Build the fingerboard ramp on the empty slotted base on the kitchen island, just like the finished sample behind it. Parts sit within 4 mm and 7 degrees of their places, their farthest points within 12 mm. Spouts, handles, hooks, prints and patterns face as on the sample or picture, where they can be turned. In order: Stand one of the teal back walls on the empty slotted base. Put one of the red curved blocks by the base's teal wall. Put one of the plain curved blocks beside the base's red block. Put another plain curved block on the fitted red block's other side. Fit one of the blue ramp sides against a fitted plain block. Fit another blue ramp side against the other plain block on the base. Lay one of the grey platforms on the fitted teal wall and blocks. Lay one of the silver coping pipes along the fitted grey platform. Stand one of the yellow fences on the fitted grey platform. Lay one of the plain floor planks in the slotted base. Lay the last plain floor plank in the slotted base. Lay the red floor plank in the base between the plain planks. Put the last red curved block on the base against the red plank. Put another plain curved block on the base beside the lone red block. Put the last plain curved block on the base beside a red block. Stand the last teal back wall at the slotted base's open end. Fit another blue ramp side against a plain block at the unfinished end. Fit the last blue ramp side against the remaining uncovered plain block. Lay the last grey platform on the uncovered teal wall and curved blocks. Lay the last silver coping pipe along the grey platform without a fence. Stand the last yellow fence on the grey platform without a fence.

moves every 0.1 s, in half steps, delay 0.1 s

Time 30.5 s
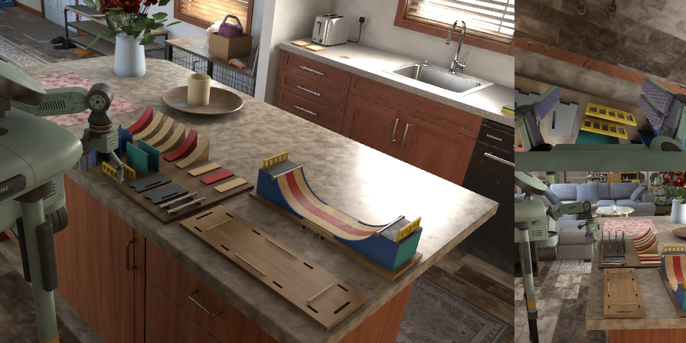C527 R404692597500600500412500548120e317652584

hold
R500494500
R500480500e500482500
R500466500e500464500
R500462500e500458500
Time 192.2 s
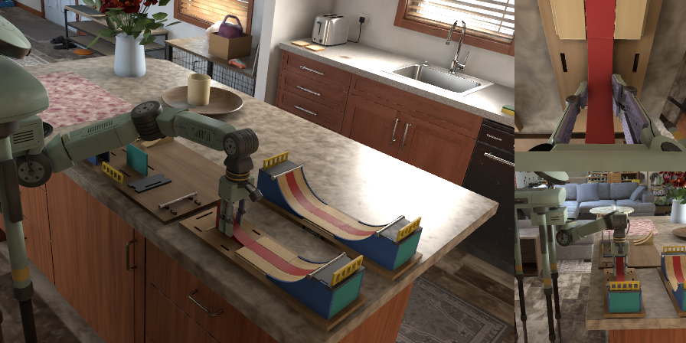C527 R503697549499600500429500430036e437650609

hold
hold
hold
R500484500
R500466500
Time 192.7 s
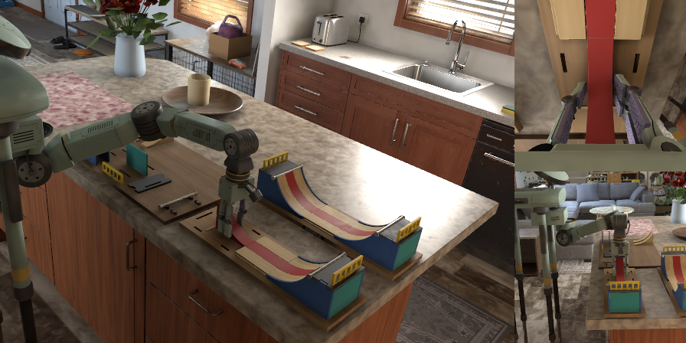C527 R503697549499600500429499430045e437650609

R500436500
R498416501
R495408506500504500500
R490414517500506500505
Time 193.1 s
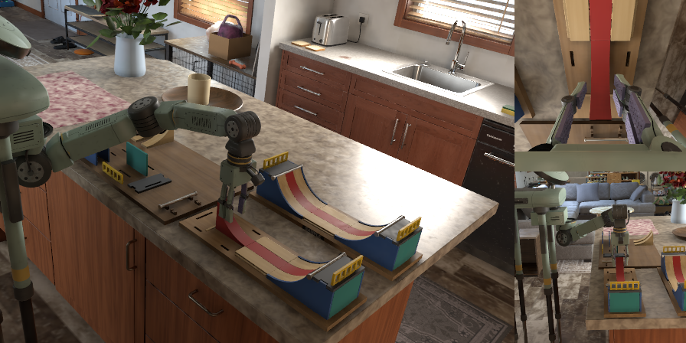C527 R503683549499600500428499430045e436646605

R480442540500512500500
R469472562500520500500
R460492584500528500500
R454500596500532500500
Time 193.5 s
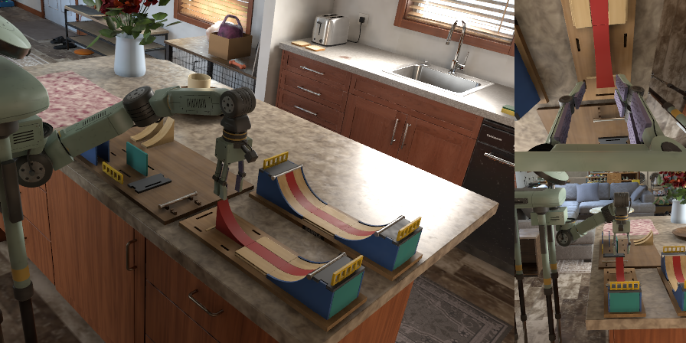C527 R498672559500600500421500439050e432640610

R448504602501532502500
R448504602501532502500
R448504605501534502500
R447504603501534502500
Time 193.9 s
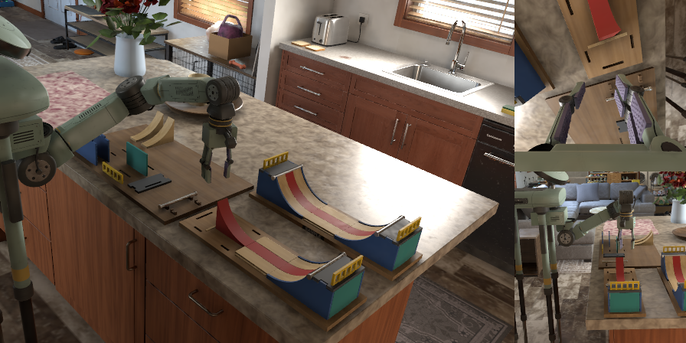C527 R488672580500600500409500459050e422639631

R448504602500534503500
R448504602500534503500
R450504604501532502500
R448504605501532502500
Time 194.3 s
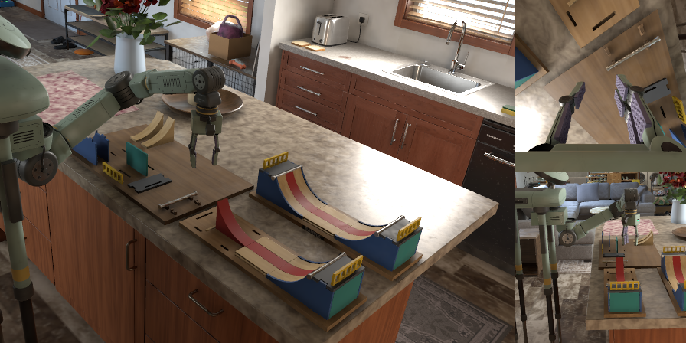C527 R479673598500600500402500479050e410642648

R448504602501532502500
R448504605501534502500
R448504605500534500500e418504547
R448502602498534501500e418500540
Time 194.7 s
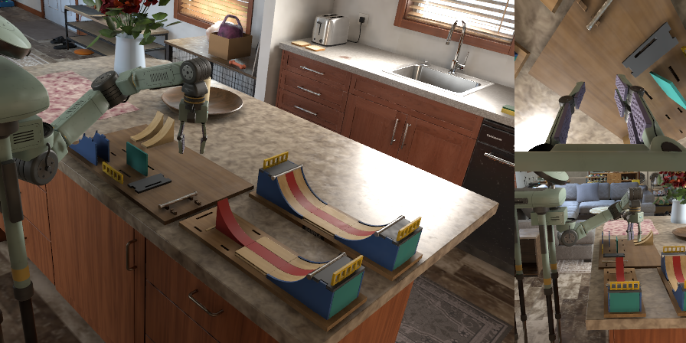C527 R467674623500600500400500505050e396647662

R447502601501532502500e418496530
R450504601501532502500e422498525
R450504601501534502500e427502522
R448502602500534500500e425496516
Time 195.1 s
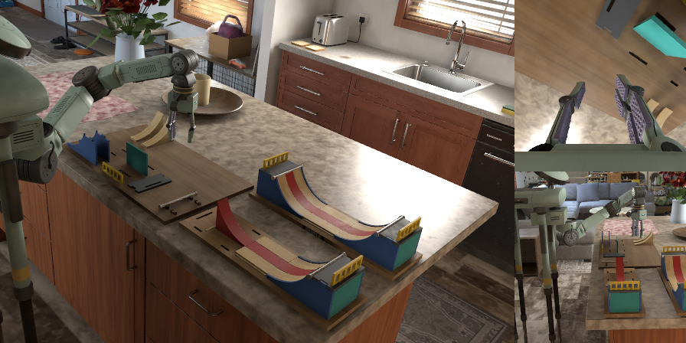C527 R457674641500600500403500526050e378647669

R450502601500534500500e432502512
R448500602501532502500e433496507
R450502601501532502500e441496504
R450502601501532502500e446504505
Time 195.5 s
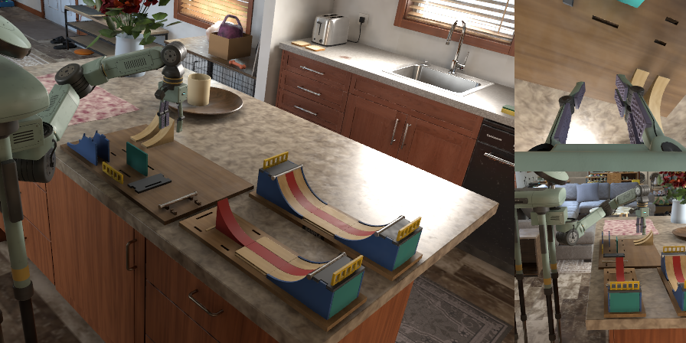C527 R445675665500600500414500550050e364648672

R451502595500532500500e454502501
R456502589500530500500e458494496
R467500566502522499500e470492497
R479500543503514500500
